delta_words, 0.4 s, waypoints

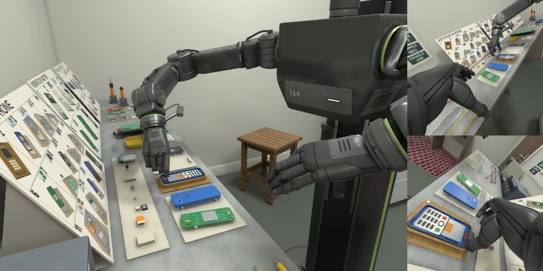R -105 315 605, 6 100 2, 21 1 -98, 23, tips 14 14 91, 13 64 92, 5 36 62, -9 34 55, -18 33 50. L 151 217 363, -13 91 40, 97 21 -14, 81, tips 13 10 103, 18 -89 104, 3 -90 105, -11 -90 102, -24 -88 86. Base. Camera 353, -1 34 94, 100 3 0

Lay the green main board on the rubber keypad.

R right 36 up 1 near 48 tipaway 1 cw 31 tipleft 1 open 1t500499500i500501500m500500500r500500500l500501500 L right 0 B500500500
